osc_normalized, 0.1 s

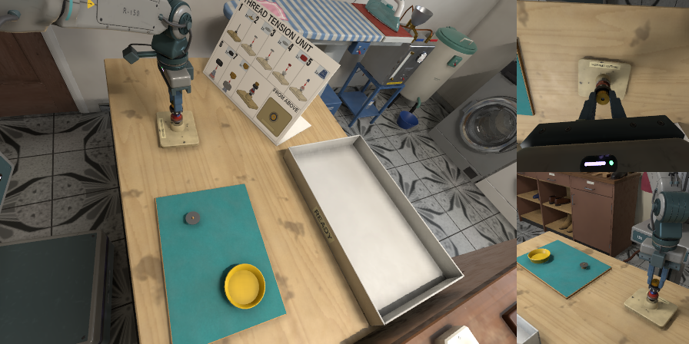R 582 270 111, 1 -1 -100, -25 97 -1, 23. Camera 562 -274 598, 32 50 -81, 94 -24 23

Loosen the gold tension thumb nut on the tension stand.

[0.000, 0.000, 0.000, -0.003, 0.003, 0.070, 0.77]
